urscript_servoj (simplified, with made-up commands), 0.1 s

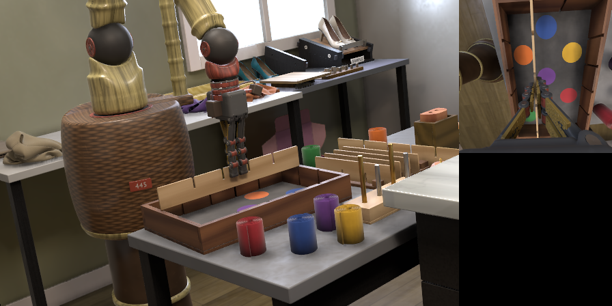R joints -20 12 49 83 0 37 92, 540 185 101, -1 -1 -100, 95 32 -1, 3. Torso joints 283. Camera 2051 -202 498, -95 24 -23, 27 95 -14
servoj([-0.3481, 0.2023, 0.8469, 1.4541, -0.0030, 0.6410, 1.5976])
rq_move(250)
set_torso([0.283])

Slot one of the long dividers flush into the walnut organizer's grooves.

servoj([-0.3492, 0.2163, 0.8527, 1.4483, -0.0036, 0.6258, 1.5991])
rq_move(255)
